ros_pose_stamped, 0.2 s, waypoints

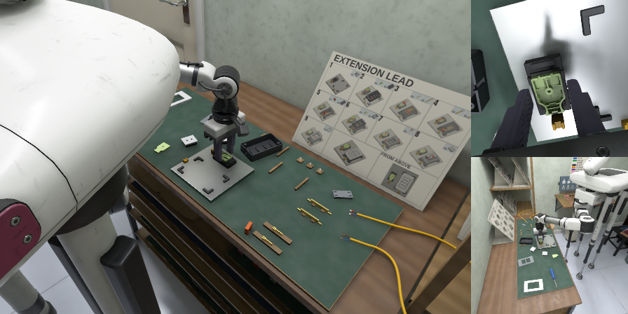R 630 -74 52, 0 2 -100, -92 38 1, 37. Base. Camera -12 -348 636, 71 26 -65, 37 -93 2
pose: {position: {x: 0.6298, y: -0.0745, z: 0.0521}, orientation: {x: -0.556, y: 0.831, z: 0.007, w: 0.006}}
gripper: {position: 0.0368}
base: {forward: 0.0000, left: 0.0000, turn_left: 0.000}

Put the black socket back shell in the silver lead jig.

pose: {position: {x: 0.6319, y: -0.0761, z: 0.0710}, orientation: {x: -0.550, y: 0.835, z: 0.007, w: 0.002}}
gripper: {position: 0.0768}
base: {forward: -0.0001, left: 0.0000, turn_left: 0.000}
